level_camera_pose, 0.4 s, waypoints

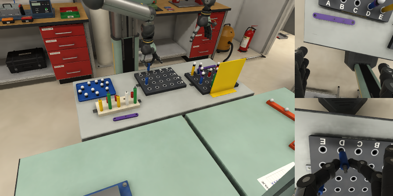R 33 595 1023, 7 100 4, 85 -8 52, 11, tips 0 -14 145, 23 83 144, 0 14 146, -23 83 144. L 377 488 1210, 0 100 0, -87 0 -50, 126, tips 0 76 145, 23 -74 147, 0 -74 147, -23 -74 147. Base. Camera 1540, 3 65 76, 100 -4 0
R508649506507600504585492552011t500500500i500500500m500500500r500500500 L594622552500600500413500450126t500500500i500500500m500500500r500500500 B500500500

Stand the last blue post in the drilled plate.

R508650505508600504585491552000t500515493i500505496m500477489r500505496
